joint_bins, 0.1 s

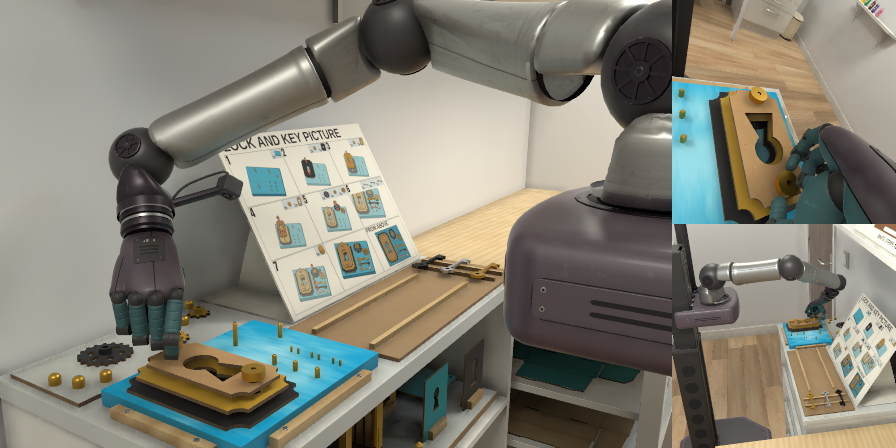R joints 23 81 58 69 -32 77 -111, 530 117 48, -2 -4 -100, -74 68 -1, 18, tips 17 24 107, 17 69 108, 6 43 74, -10 40 66, -21 40 59. Torso joints 790. Base. Camera 7 582 346, 53 -82 -22, -84 -55 0

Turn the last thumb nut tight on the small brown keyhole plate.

118 127 125 125 114 142 95 40 128 130 128 128 127 128 128 128 128 128 128 128 128 128 128 128 128 128 128
